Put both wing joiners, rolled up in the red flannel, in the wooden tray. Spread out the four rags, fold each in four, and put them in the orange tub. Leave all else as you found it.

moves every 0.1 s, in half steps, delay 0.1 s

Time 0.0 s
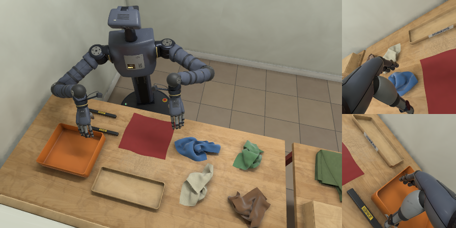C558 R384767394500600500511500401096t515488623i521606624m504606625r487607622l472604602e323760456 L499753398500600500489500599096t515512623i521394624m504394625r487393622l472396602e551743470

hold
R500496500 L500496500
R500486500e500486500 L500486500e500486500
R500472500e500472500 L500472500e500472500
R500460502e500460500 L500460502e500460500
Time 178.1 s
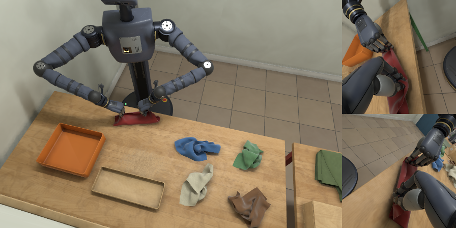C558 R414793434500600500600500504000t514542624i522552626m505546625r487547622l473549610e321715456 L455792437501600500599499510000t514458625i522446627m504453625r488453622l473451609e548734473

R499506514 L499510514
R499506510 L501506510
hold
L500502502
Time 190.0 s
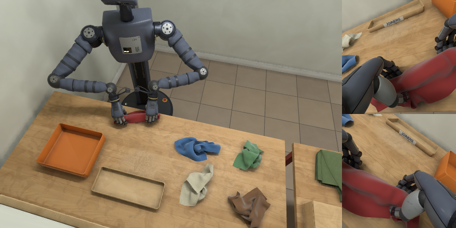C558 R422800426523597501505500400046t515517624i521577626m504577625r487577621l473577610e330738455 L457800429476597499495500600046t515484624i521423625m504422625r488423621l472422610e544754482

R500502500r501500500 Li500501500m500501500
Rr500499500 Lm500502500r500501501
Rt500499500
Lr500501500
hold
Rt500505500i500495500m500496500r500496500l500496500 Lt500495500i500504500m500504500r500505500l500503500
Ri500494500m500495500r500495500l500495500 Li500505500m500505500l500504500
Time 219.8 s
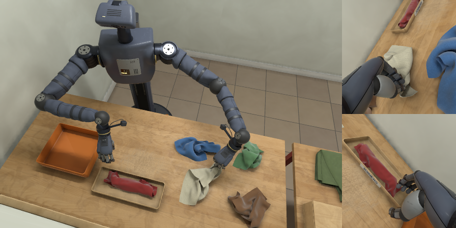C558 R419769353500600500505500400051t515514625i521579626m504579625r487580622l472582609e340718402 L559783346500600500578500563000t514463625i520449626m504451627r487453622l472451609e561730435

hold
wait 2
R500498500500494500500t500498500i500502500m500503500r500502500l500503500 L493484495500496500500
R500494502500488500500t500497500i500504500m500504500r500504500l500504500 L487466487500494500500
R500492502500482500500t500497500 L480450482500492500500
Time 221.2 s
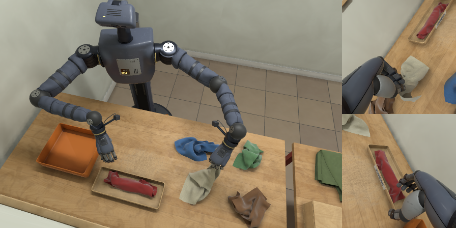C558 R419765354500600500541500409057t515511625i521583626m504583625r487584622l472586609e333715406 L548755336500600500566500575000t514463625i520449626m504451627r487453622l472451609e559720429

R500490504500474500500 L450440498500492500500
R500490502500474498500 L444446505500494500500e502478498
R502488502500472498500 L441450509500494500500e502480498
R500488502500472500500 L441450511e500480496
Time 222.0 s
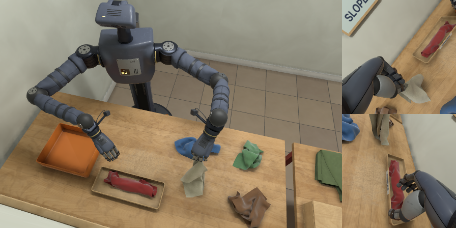C558 R420761355500600500573500432057t515511625i521583626m504583625r487584622l472586609e330714408 L524731338500600500558500581000t514463625i520449626m504451627r487453622l472451609e558712427

R502494502502480500500 L453460510500496502500
R502494502502484500500 L464470507
R500494502500488500500e500494500 L474480506500498500500
L486488503
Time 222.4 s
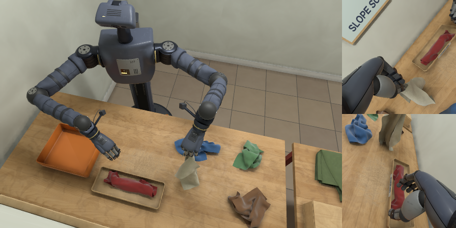C558 R420759355500600501583500444057t515511625i521583626m504583625r487584622l472586609e331714408 L514723340500600500556500583000t514463625i520449626m504451627r487453622l472451609e556709424

hold
hold
hold
hold
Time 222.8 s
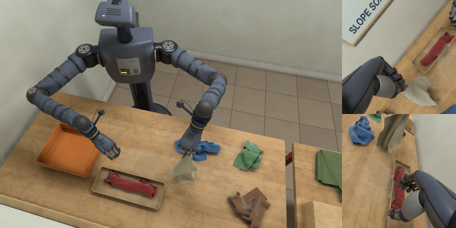C558 R420759355500600500584500446057t515511625i521583626m504583625r487584622l472586609e331713408 L512722340500600500556500583000t514463625i520449626m504451627r487453622l472451609e556708424

R482500502500504500500 L480498504
R460498506500506500500 L458498506
R440498507500510500500 L436496508
R426498508500512500500 L420496509
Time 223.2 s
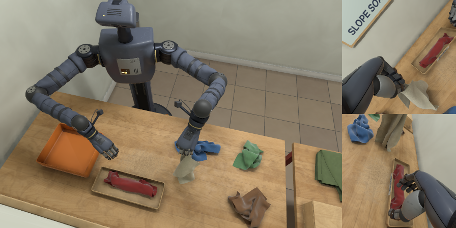C558 R416759356500600500583500445057t515511625i521583626m504583625r487584622l472586609e328713410 L508722340500600500556500583000t514463625i520449626m504451627r487453622l472451609e555708423

R423498511500514500500 L416496509
R423498511500514500500 L416496509
R422498509500512500500 L416496509e467488471
R426496508500512500500e462490551 L420496509e470486477
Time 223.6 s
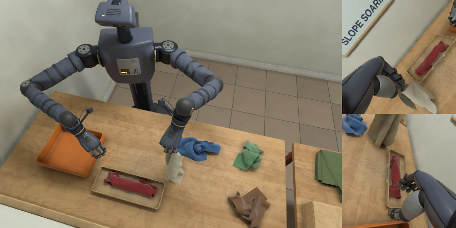C558 R400758358500600500577500436057t515511625i521583626m504583625r487584622l472586609e317713421 L491721342500600500556500583000t514463625i520449626m504451627r487453622l472451609e550707417

R442498507500510500500 L438496507
R462498505500506500500 L458498506
R482500504 L482500502
R496498500500502502500 L496500500
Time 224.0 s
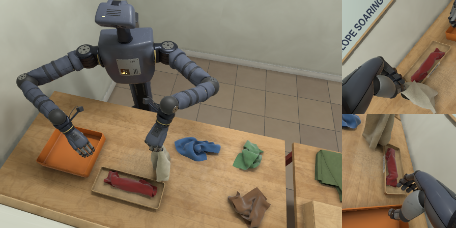C558 R387758359501600500573499431057t515511625i521583626m504583625r487584622l472586609e311712429 L477720344500600500556500583000t514463625i520449626m504451627r487453622l472451609e544705413

hold
hold
hold
B494500501
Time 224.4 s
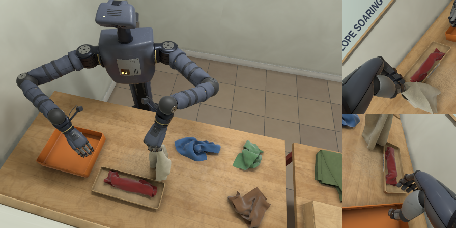C558 R387758359500600500572500431057t515511625i521583626m504583625r487584622l472586609e311712430 L477720344500600500556500583000t514463625i520449626m504451627r487453622l472451609e544705413

B481500504
R500498504 B467500507
B454500510
B446499512
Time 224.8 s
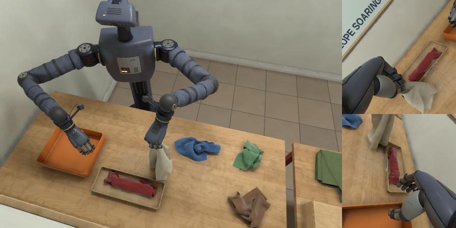C558 R388758365500600500573500431057t515511625i521583626m504583625r487584622l472586609e311712436 L477721350500600501555499584000t514463625i520449626m504451627r487453622l472451609e544705421

B441499514
B442499512
B448499510
B458500508
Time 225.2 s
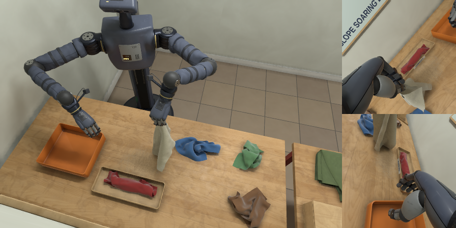C558 R391757389500600499575500434057t515511625i521583626m504583625r487584622l472586609e312712456 L481720378500600500552500586000t514463625i520449626m504451627r487453622l472451609e545705449

B471500505
B486500503
hold
hold
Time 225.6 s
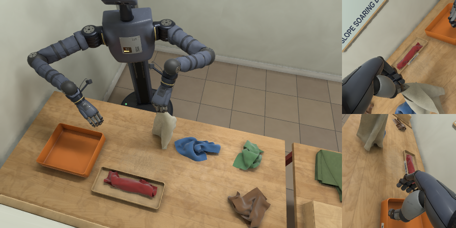C558 R392757402500600499576499435057t515511625i521583626m504583625r487584622l472586609e312712467 L482719393500600499550500587000t514463625i520449626m504451627r487453622l472451609e545705465

hold
hold
hold
hold
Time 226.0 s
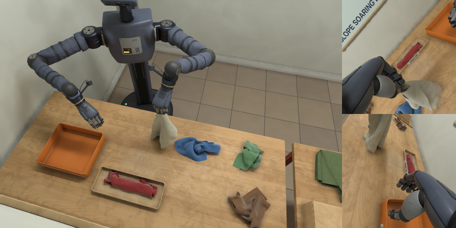C558 R392758401500600500576500435057t515511625i521583626m504583625r487584622l472586609e312712466 L483720391500600500550500587000t514463625i520449626m504451627r487453622l472451609e545705464

hold
hold
hold
hold
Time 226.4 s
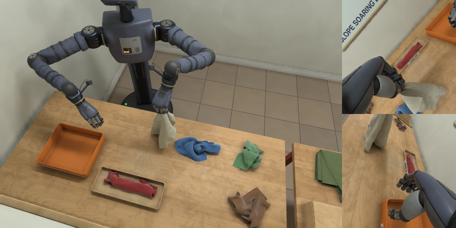C558 R392758400500600500576500435057t515511625i521583626m504583625r487584622l472586609e312712466 L483720391500600500550500587000t514463625i520449626m504451627r487453622l472451609e545705464

hold
hold
hold
hold
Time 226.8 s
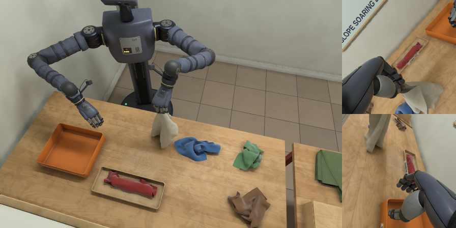C558 R392758401500600500576500435057t515511625i521583626m504583625r487584622l472586609e312712466 L483720391500600500550500587000t514463625i520449626m504451627r487453622l472451609e545705464

hold
hold
hold
hold
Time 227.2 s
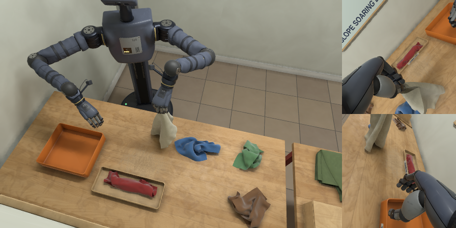C558 R392758401500600500576500435057t515511625i521583626m504583625r487584622l472586609e312712466 L483720391500600500550500587000t514463625i520449626m504451627r487453622l472451609e545705464

hold
hold
hold
hold
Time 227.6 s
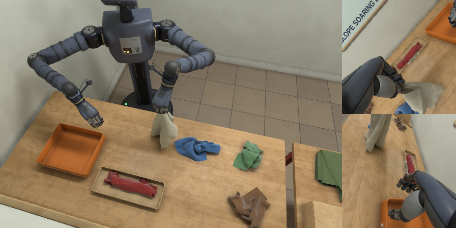C558 R392758401500600500576500435057t515511625i521583626m504583625r487584622l472586609e312712466 L483720391500600500550500587000t514463625i520449626m504451627r487453622l472451609e545705464

hold
hold
hold
hold
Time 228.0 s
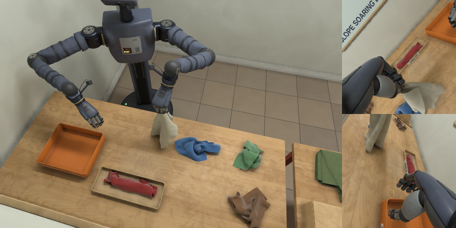C558 R392758401500600500576500435057t515511625i521583626m504583625r487584622l472586609e312712466 L483720391500600500550500587000t514463625i520449626m504451627r487453622l472451609e545705464

hold
hold
hold
L483500491
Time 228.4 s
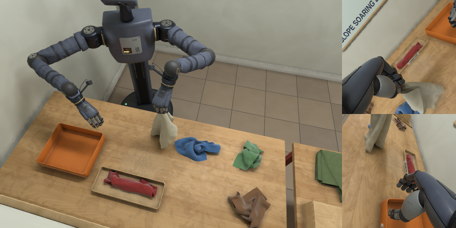C558 R392758401500600500576500435057t515511625i521583626m504583625r487584622l472586609e312712466 L483720391500600500550500587000t514463625i520449626m504451627r487453622l472451609e545705464

R498498502500502500500 L466500483500502500500
R494498503 L450500474500504500500
R492498503500504500500 L441502469500504500500
R494498503500504500500 L435502466500504500500
